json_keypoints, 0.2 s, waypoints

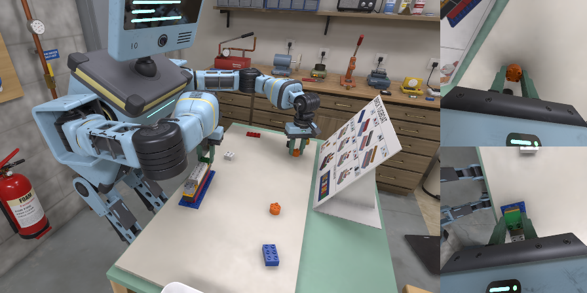R 345 -24 78, 1 0 -100, 99 11 1, 31. L 628 237 29, -1 0 -100, -89 -46 0, 30. Base. Camera 648 -690 571, -30 80 -52, 93 37 3
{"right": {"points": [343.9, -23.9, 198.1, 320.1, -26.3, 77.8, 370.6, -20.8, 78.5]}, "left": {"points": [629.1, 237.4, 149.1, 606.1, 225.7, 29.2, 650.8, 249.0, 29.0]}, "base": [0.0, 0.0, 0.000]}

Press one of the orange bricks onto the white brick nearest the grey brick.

{"right": {"points": [345.2, -24.1, 182.1, 336.2, -25.3, 62.1, 356.1, -23.2, 62.2]}, "left": {"points": [630.5, 237.4, 148.8, 620.8, 232.6, 28.8, 638.8, 241.9, 28.7]}, "base": [0.0, -0.1, 0.000]}
